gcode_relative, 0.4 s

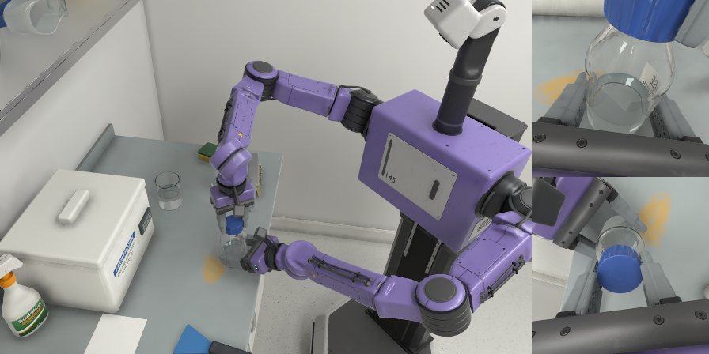R 512 -220 135, 0 0 -100, 97 -22 0, 46. L 514 -221 38, 37 -85 -37, -92 -40 0, 70. Camera 923 433 958, -47 -60 -65, -80 60 3

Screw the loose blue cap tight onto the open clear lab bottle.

T1 G91 G1 X-0.1 Y0.5 Z-0.6 A-0.1 B0.3 C-47.7 S35.8
T2 G91 G1 X0.0 Y0.0 Z0.0 A0.0 B0.0 C0.0 S59.5
